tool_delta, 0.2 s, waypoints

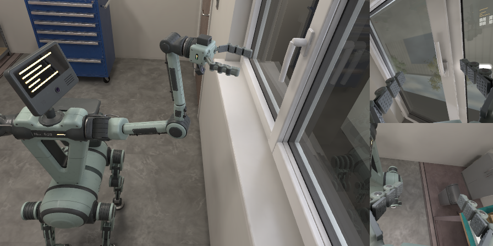R -816 612 657, 67 64 -38, -31 -22 -92, 116. L 199 373 714, 90 0 -44, 44 0 90, 116. Camera 1811, 4 65 76, 100 -6 0

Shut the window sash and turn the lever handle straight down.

R500500500 L499497494500500500500
